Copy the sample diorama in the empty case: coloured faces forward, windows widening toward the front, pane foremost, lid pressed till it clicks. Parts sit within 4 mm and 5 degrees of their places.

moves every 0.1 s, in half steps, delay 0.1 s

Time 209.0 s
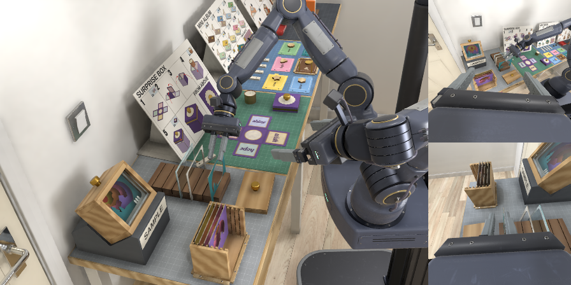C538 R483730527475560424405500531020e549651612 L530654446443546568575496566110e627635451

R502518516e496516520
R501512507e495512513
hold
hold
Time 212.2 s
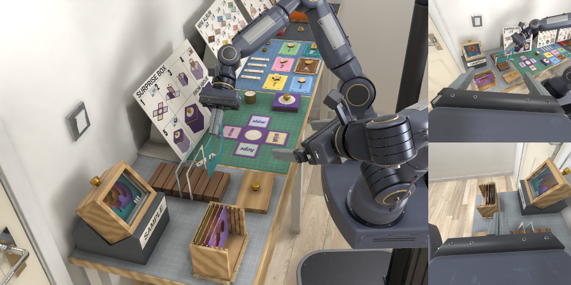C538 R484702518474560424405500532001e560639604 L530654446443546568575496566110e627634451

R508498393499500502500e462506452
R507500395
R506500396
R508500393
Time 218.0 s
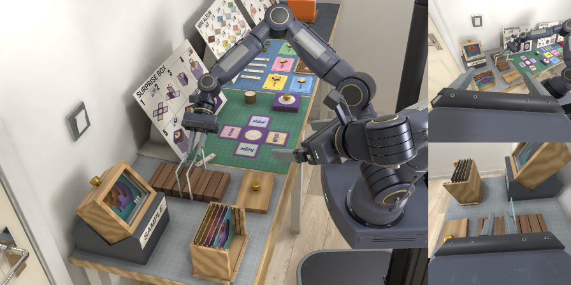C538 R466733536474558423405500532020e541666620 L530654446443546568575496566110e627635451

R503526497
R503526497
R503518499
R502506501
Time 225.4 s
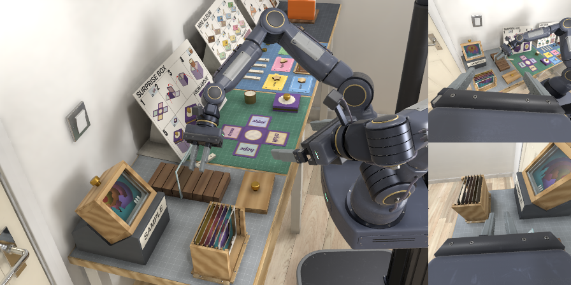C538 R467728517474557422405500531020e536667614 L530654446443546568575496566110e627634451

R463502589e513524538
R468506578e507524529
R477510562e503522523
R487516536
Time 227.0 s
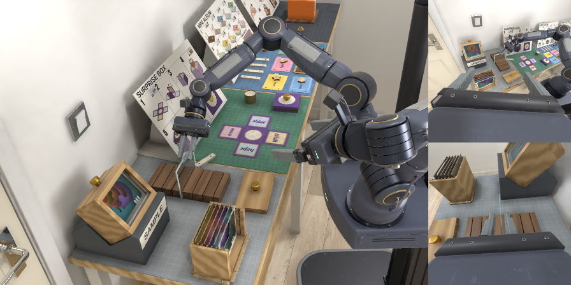C538 R458738539474557422405500532020e536677623 L530654446443546568575496566110e627634451

hold
hold
hold
hold
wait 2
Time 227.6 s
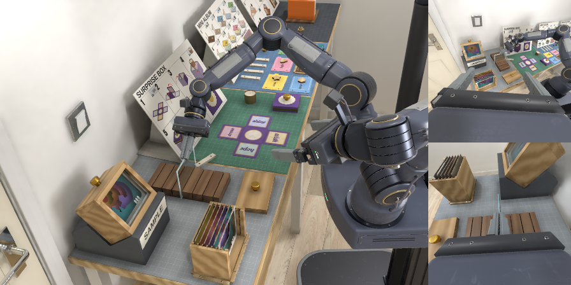C538 R458738538474557422405500532001e536677623 L530654446443546568575496566110e627634451

hold
R502468501
R502436501
R503414499
R503402499e522454490
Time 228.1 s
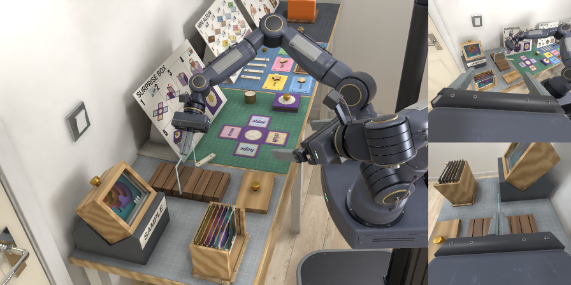C538 R458730539474557422405500532001e539670621 L530654446443546568575496566110e627634451

R504396495
R509400489
R519412465
R529430441
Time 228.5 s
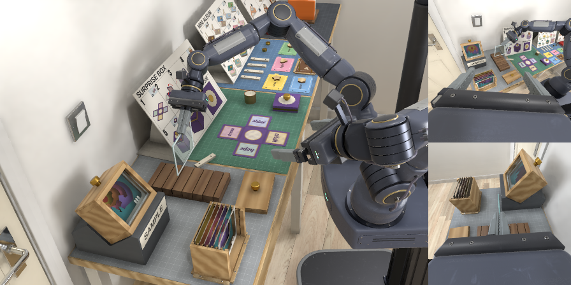C538 R459710537474557422405500532001e543662619 L530654446443546568575496566110e627634451

R537458420
R541484413
R542496409e495484470
R545500406
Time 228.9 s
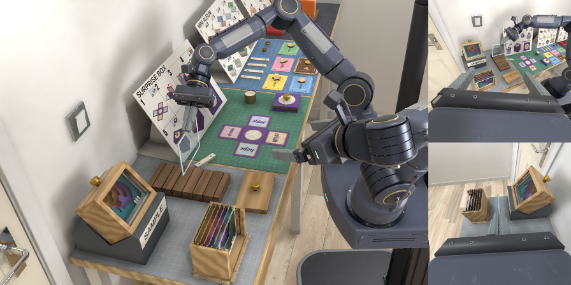C538 R466701521474557422405500532001e545654611 L530654446443546568575496566110e627634451

R545500406
R545500406
R545500406
R545500408
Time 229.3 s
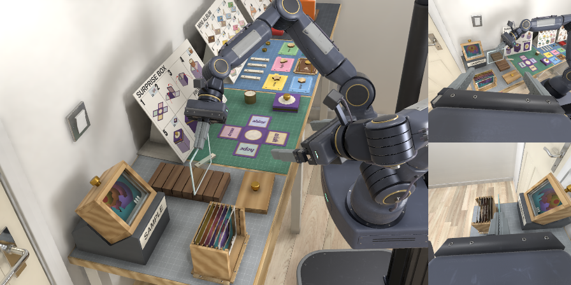C538 R475701501474557422405500532001e543650602 L530654446443546568575496566110e627634451

R545500408499498502500
R544500410
R543500412
R541498417
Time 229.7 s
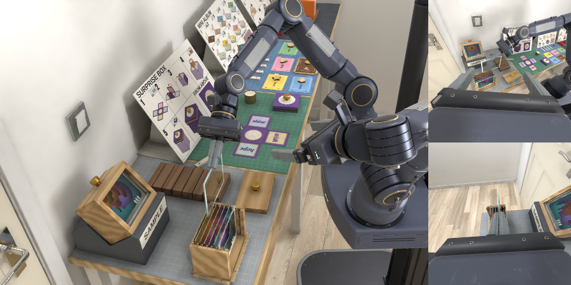C538 R486702478474557422405500531001e542645584 L530654446443546568575496566110e627634451

R535502430e502492442
R529508447e499498454
R520514467e498500469
R511516483e497502481
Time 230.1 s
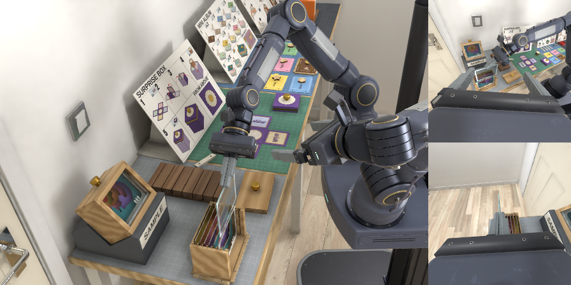C538 R492703463474557422405500531001e543644574 L530654446443546568575496566110e627634451

R506510496e497504492
Re498502499
hold
hold
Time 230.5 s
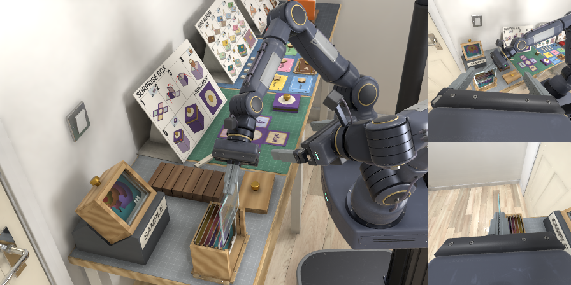C538 R493705462474557422405500531001e542644573 L530654446443546568575496566110e627634451

R501514503
R501528503500502500500
R501532503
R503530503
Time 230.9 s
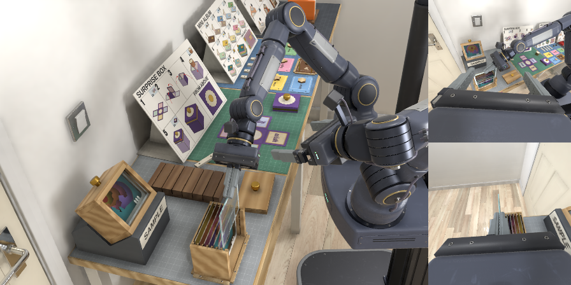C538 R493710462474557422405500532001e541646572 L530654446443546568575496566110e627634451

R501542503
R502558501
R504570502
R504574502
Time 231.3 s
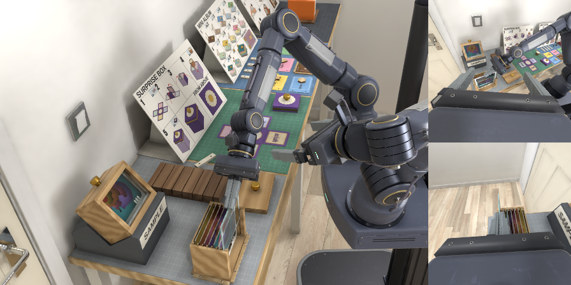C538 R493722462474557422405500532001e535651571 L530654446443546568575496566110e627634451

R504566502
R504552502
R503536503
R504524502501500498510
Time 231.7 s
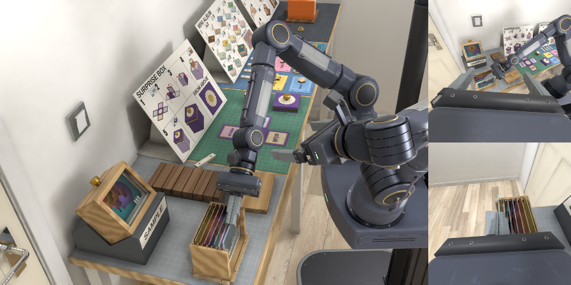C538 R493734462473557422405500532001e531656569 L530654446443546568575496566110e627634451

R502512501501500498507
hold
hold
hold
hold
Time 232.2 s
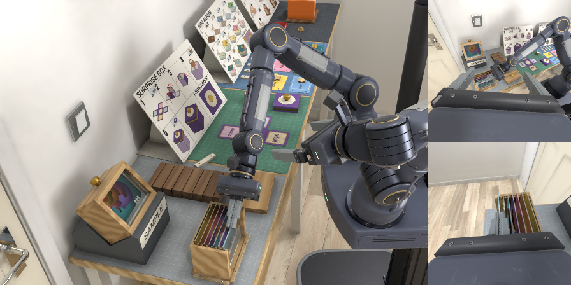C538 R493736462474557422405500532001e529658569 L530654446443546568575496566110e627634451

hold
hold
hold
hold
R503478503
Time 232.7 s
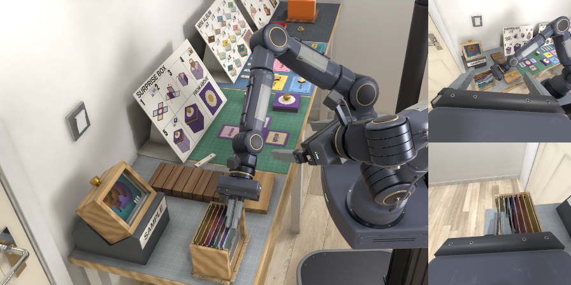C538 R493736462474557422405500532005e529658569 L530654446443546568575496566110e627634451

R504460506499500502540
R509450521499498502540
R515454541500498500540
R522470572503498499540
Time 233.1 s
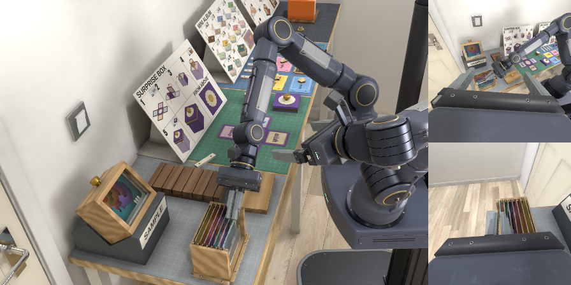C538 R494727466474557422405500531006e534652574 L530654446443546568575496566110e627634451

R530490595503496499540
R534500607503496499534
R536502610
R536500606503496499500e533512609
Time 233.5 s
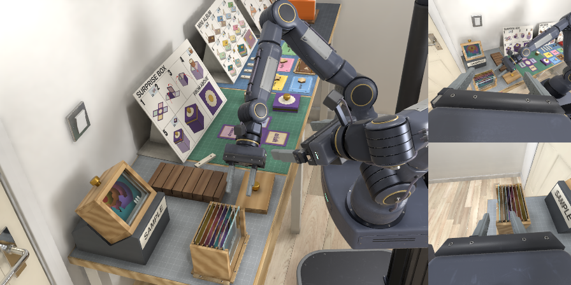C538 R501726488476559423404500529045e540650595 L530654446443546568575496566110e627634451

R534500605503494499500e541518610
R533502609e551518606
R535504608501496498500e561522603
R533514603503496499500e559530594
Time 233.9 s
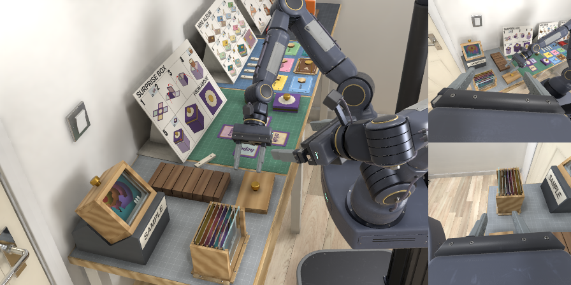C538 R508726511479560423404500527055e551654618 L530654446443546568575496566110e627634451

R532532595503496499500e552538582
R525558575
R515580552500498500500
R507580525
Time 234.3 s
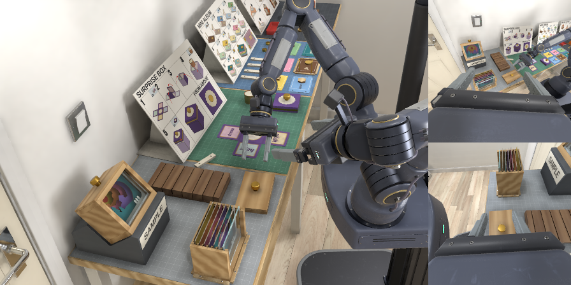C538 R513738528480561423403499525055e557664632 L530654446443546568575496566110e627635451

R505572509
R504552502
R502534501
R500516500
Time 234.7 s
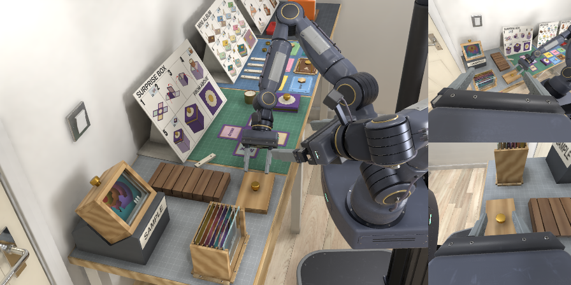C538 R513750529480561423403500524055e552671634 L530654446443546568575496566110e627635451

hold
hold
R502498501
R503502499
R499516491
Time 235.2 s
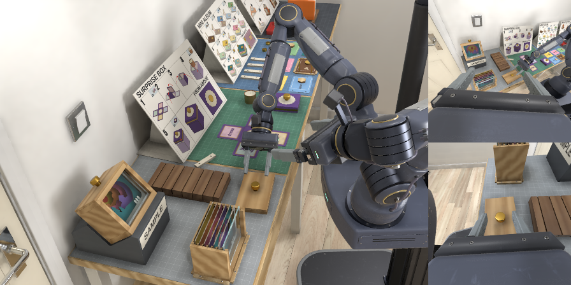C538 R513751529480561423403500525055e551672633 L530654446443546568575496566110e627635451

R496530483501498498500
R497534481
R497534481
R499526487
